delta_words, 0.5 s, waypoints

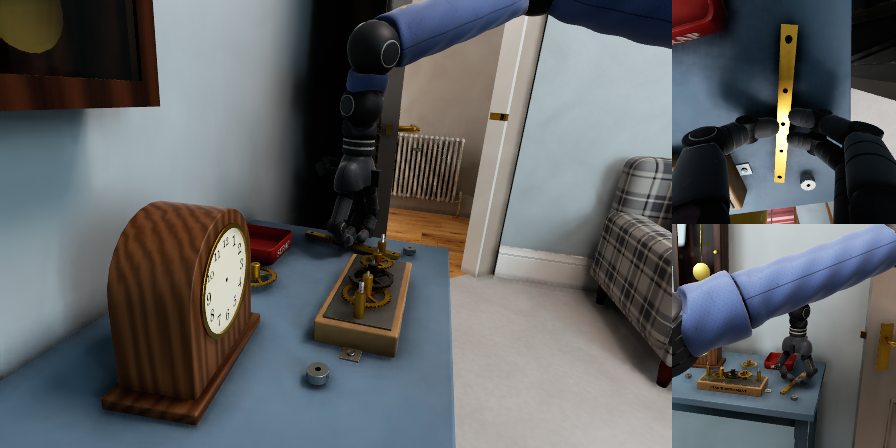R 49 286 745, 0 100 0, 50 0 87, 9, tips 0 -17 159, 15 14 160, -15 14 160. Base. Camera 299, 2 32 95, 100 -7 0

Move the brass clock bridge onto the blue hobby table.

R down 6 near 1 tipaway 0 close 9t500504498i500497498m500497499 B500500500
